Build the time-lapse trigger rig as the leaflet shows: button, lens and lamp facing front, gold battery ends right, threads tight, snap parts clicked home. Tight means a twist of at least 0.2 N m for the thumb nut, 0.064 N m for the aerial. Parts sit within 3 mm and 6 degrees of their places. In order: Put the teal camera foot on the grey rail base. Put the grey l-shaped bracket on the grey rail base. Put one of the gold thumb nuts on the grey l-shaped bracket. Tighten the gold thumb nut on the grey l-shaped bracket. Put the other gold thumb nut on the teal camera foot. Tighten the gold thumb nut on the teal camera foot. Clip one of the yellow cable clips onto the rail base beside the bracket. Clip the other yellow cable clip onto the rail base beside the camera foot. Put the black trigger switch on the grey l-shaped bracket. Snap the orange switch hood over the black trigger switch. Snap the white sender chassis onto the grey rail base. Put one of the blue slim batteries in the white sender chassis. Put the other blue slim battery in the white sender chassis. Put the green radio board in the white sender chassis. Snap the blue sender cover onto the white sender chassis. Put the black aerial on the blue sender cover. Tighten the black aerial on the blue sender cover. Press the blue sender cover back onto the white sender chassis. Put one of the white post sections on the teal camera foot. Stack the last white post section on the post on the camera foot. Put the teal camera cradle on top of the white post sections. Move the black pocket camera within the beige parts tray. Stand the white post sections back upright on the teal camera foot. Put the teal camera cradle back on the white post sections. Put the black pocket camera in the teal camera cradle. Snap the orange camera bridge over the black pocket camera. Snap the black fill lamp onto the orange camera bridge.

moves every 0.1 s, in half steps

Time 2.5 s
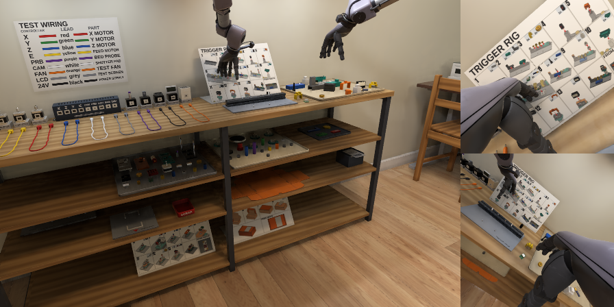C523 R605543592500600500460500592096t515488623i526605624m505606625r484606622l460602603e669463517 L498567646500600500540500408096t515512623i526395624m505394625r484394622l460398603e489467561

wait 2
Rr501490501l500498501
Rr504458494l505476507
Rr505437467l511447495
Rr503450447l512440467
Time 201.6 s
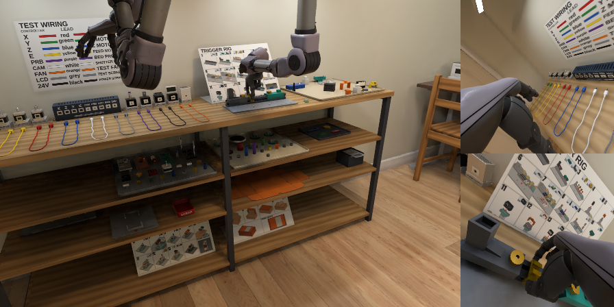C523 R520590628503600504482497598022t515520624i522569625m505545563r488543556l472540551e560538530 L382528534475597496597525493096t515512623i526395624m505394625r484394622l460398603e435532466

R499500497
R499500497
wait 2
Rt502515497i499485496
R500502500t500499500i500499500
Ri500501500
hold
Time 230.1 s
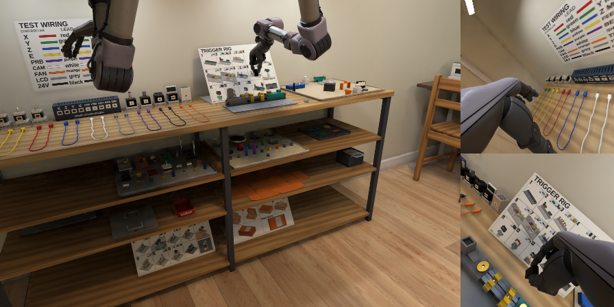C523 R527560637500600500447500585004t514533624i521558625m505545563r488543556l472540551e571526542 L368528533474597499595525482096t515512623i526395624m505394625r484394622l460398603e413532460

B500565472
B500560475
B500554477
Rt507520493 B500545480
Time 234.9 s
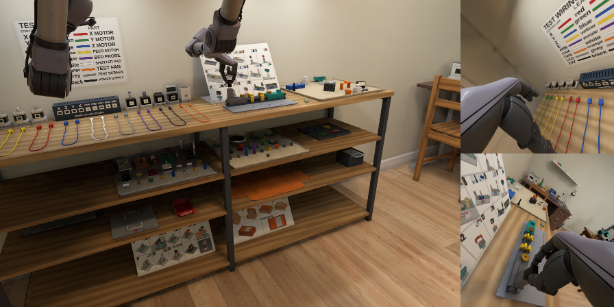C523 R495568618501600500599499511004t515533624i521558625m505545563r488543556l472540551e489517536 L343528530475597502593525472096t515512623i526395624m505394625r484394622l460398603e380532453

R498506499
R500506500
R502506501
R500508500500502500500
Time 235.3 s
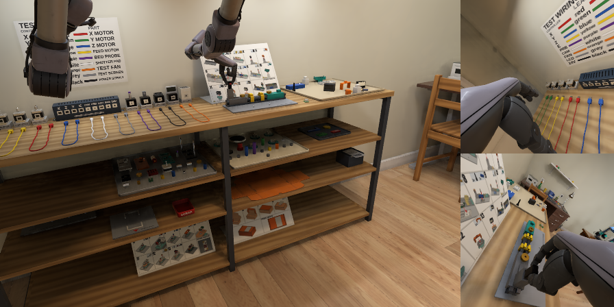C523 R495570618504600500599496511004t515533624i521558625m505545563r488543556l472540551e488517536 L343528530475597502593525472096t515512623i526395624m505394625r484394622l460398603e380532453

hold
hold
hold
R500510500
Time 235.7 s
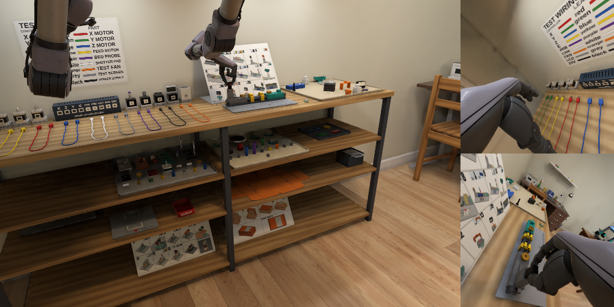C523 R495570618504600500599496510004t515533624i521558625m505545563r488543556l472540551e488517537 L343528530475597502593525472096t515512623i526395624m505394625r484394622l460398603e380532453

R500520500
R499518497
hold
hold
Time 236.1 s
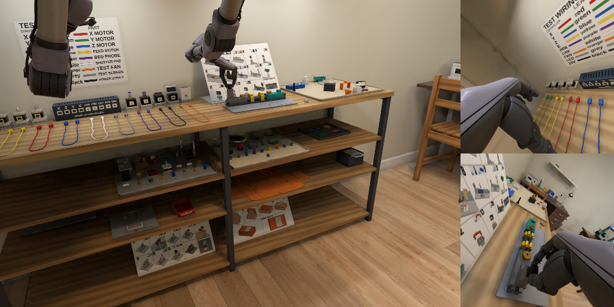C523 R495573618504600500599496510004t515533624i521558625m505545563r488543556l472540551e488517537 L343528530475597502593525472096t515512623i526395624m505394625r484394622l460398603e380532453

R500500500t502510497i499489496
R500498500t500499500i500499500
Ri500501500
hold
Rt501500500i500501500
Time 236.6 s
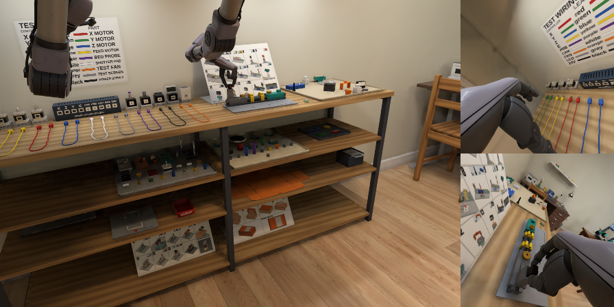C523 R495573618504600500599496510007t515531624i522560626m505545563r488543556l472540551e488517537 L343528530475597502593525472096t515512623i526395624m505394625r484394622l460398603e380532453

R499496502t500499500
R500478500t500495500i500505500m500500501
R503460499500498500500t500492500i501510499m500499505r500498505l500499504
R525458497500488500500t500490500i501512499m500498507r500497506
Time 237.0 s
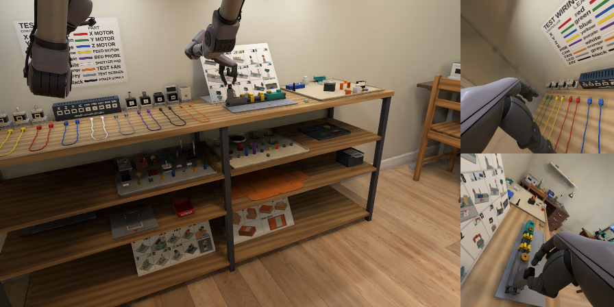C523 R495568618504600500599497511013t515526624i522565626m505544565r488542557l472540552e488517536 L343528530475597502593525472096t515512623i526395624m505394625r484394622l460398603e380532453

R550468497500476500500t500491500i501509500m500499507r500498508l500499504
R565484495499468502500t500495500m500500506l500499504
R571494494497464501500r500500504l500499504
R575500494497462501500l500499503
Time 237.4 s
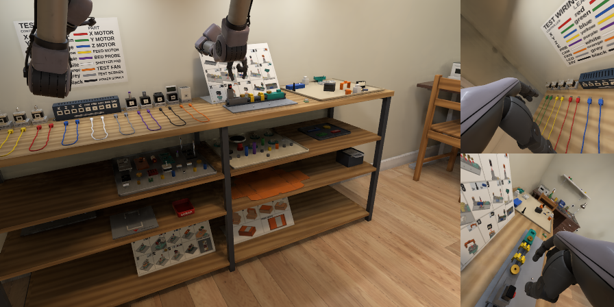C523 R507564617503600500595497532025t515518624i523574626m505543573r489540565l473538558e499525529 L343528530475597502593525472096t515512623i526395624m505394625r484394622l460398603e379532453

R575500494499462502500m500500501
R575500494501462503500
R575500494500462500500
R575500494500464500500
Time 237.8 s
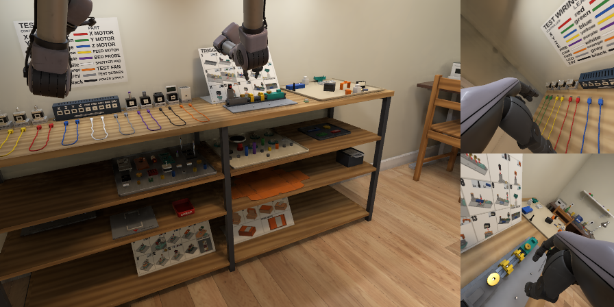C523 R523564616502600500582498557026t515518624i523574626m505543574r489540566l473538559e517530522 L343528530475597502593525472096t515512623i526395624m505394625r484394622l460398603e379532453

R575500494499462502500
R575500494501462503500
R575500494501464503500
R575500494499464502500
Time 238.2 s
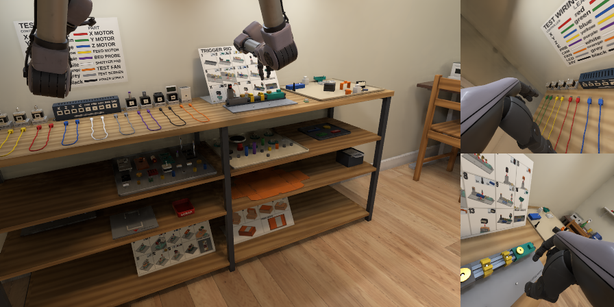C523 R539564614501600500563500578026t515518624i523574626m505543574r489540566l473538559e540528515 L343528530475597502593525472096t515512623i526395624m505394625r484394622l460398603e379532453

R575498494499462502500
R571498494501464503500
R566500493502468501500
R551500495502476501500
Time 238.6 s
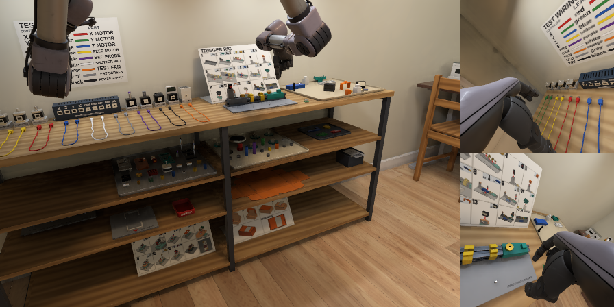C523 R554564613501600500540500591026t515518624i523574626m505543574r489540566l473538559e564517510 L343528530475597502593525472096t515512623i526395624m505394625r484394622l460398603e379532453

R535500497501482503500
R517500499
R507500500500498500500
hold
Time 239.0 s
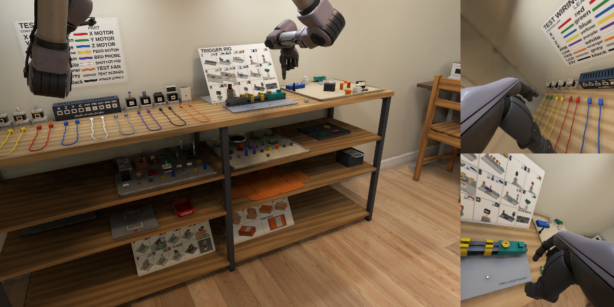C523 R559564613500600500533500594026t515518624i523574626m505543574r489540566l473538559e571512509 L343528530475597502593525472096t515512623i526395624m505394625r484394622l460398603e380532453

hold
B500499500
B501494500
B502484500
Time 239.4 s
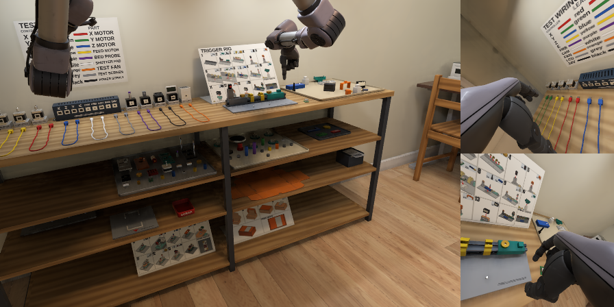C523 R560564613500600500533500594026t515518624i523574626m505543574r489540566l473538559e572512510 L344528531474597502593525472096t515512623i526395624m505394625r484394622l460398603e380532453

B503472501
B504461501
B505452501
B506444501
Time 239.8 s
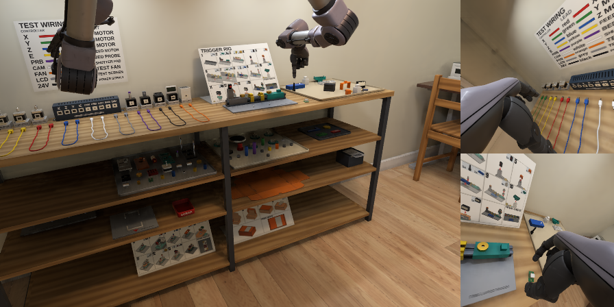C523 R575564622500600500533500595026t515518624i523574626m505543574r489540566l473538559e585512517 L359528539474597502593525472096t515512623i526395624m505394625r484394622l460398603e394532460

B507439501
B507436501
B507433501
B507434501
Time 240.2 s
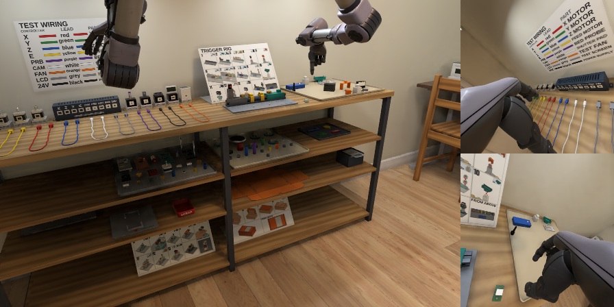C523 R600564636500600500532500595026t515518624i523574626m505543574r489540566l473538559e609512531 L384528553475597502593525472096t515512623i526395624m505394625r484394622l460398603e418532473

B507436501
B507441501
B506448501
B505455501
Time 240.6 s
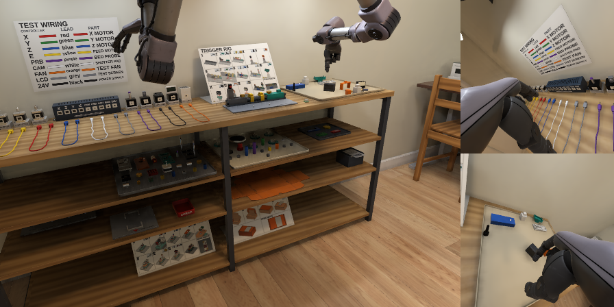C523 R620564649500600500532500595026t515518624i523574626m505543574r489540566l473538559e631512544 L405528565474597502593525473096t515512623i526395624m505394625r484394622l460398603e440532486

B504464501
B503474501
B501486500
hold
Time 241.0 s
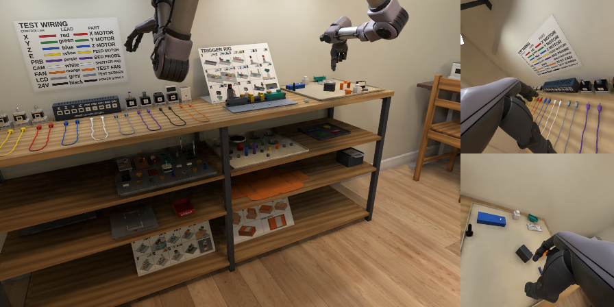C523 R629564654500600500532500595026t515518624i523574626m505543574r489540566l473538559e641512550 L413528569474597502593525473096t515512623i526395624m505394625r484394622l460398603e451532492

hold
hold
hold
hold
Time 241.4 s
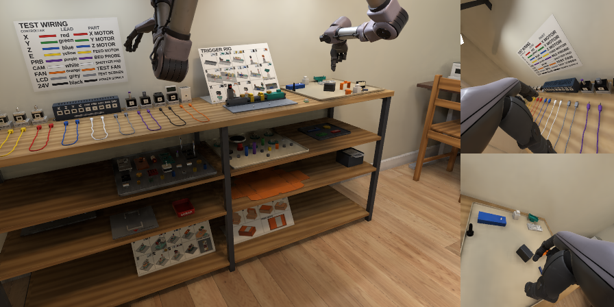C523 R628564653500600500532500595026t515518624i523574626m505543574r489540566l473538559e641512550 L413528569474597502593525473096t515512623i526395624m505394625r484394622l460398603e450532492

hold
R510510499499494497500
R523522498500488493500
R535536497499482490500
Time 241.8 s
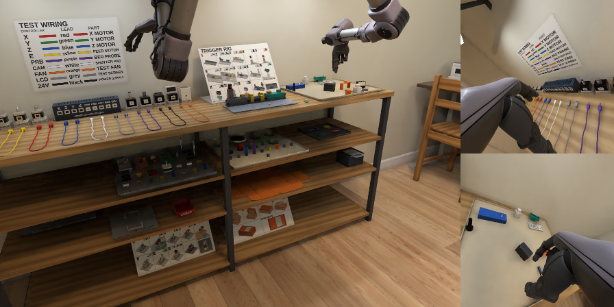C523 R631566653503600500528500596026t515518624i523574626m505543574r489540566l473538559e642512550 L413528569475597502593525473096t515512623i526395624m505394625r484394622l460398603e451532492

R545546496499476487500
R553552496498472484500
R554554494498472484500
R551552495498474484500
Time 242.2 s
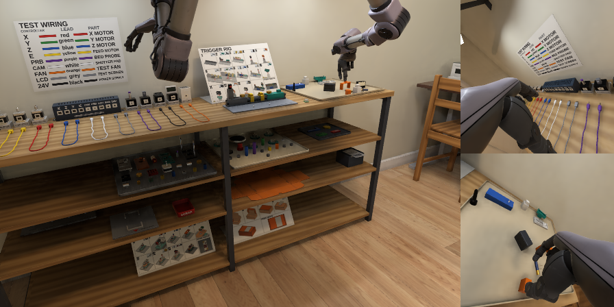C523 R643578652514599500507500600026t515518624i523574626m505543574r489540566l473538559e642512549 L413528569475597502593525473096t515512623i526395624m505394625r484394622l460398603e451532492

R547548494497476486500
R533538497498482489500
R520528499499490494500
R509518501499494497500
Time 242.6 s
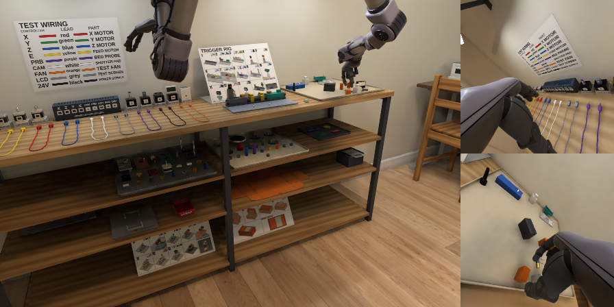C523 R649586652521598500495501600026t515518624i523574626m505543574r489540566l473538559e640514550 L413528569474597502593525473096t515512623i526395624m505394625r484394622l460398603e451532492

R503506499
hold
hold
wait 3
R497500501
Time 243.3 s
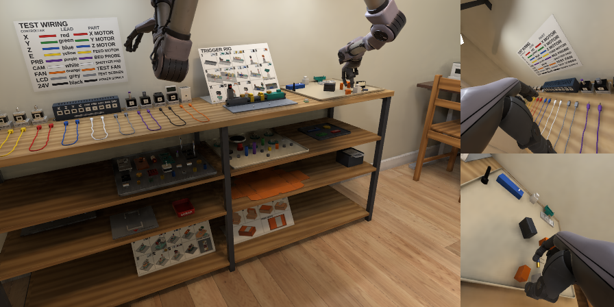C523 R650586652521598500494501600026t515518624i523574626m505543574r489540566l473538559e639514550 L413528569474597502593525473096t515512623i526395624m505394625r484394622l460398603e451532492

hold
hold
hold
R502516501
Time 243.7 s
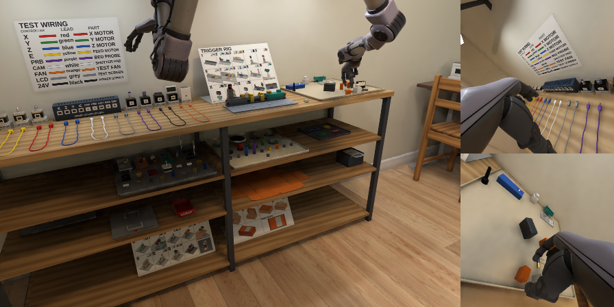C523 R649586652521598500494501600026t515518624i523574626m505543574r489540566l473538559e639514550 L413528569474597502593525473096t515512623i526395624m505394625r484394622l460398603e451532492

R502532501500498500500
R500536500
R500530500
R502516501
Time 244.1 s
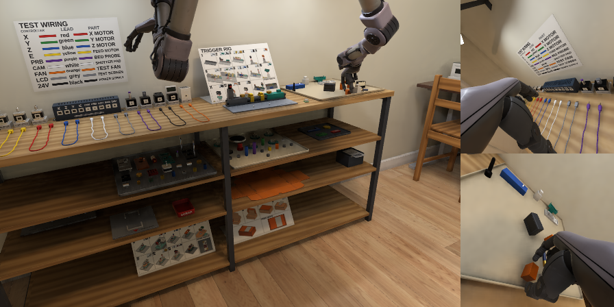C523 R650593652521598500493501600026t515518624i523574626m505543574r489540566l473538559e635517552 L413528569474597502593525473096t515512623i526395624m505394625r484394622l460398603e451532492

hold
hold
hold
R500500500502514501500t500502500i500498500
R500500500503524499500t500505500i500495500
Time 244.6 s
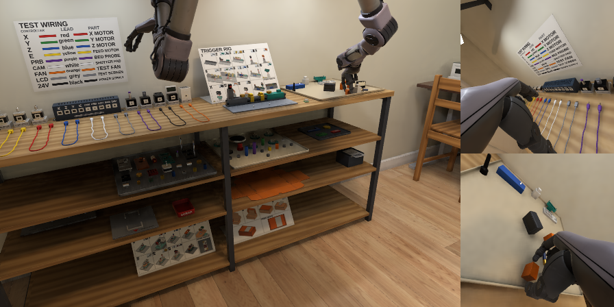C523 R650593652521598500500501600024t515519624i523573626m505543574r489540566l473538559e634518552 L413528569475597502593525473096t515512623i526395624m505394625r484394622l460398603e451532492

R498500499503520499500t500508500i499492500
R500500500t500510500i499490500
Rt500511500i499489500
Rt500509500i500495500
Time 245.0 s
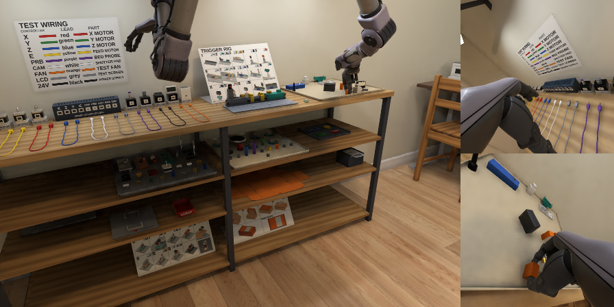C523 R650593652521598499506500600012t515527625i522564627m505543574r489540566l473538559e632519551 L413528569474597502593525473096t515512623i526395624m505394625r484394622l460398603e451532492

Rt501504499i500494498
R500498500t503514495i499484493m500500498r500500498l500500498
R498482499t504524491i498474488m500500497r500500497
R496462500500502500500t504527490i498474488m500500497r500500497l500500497
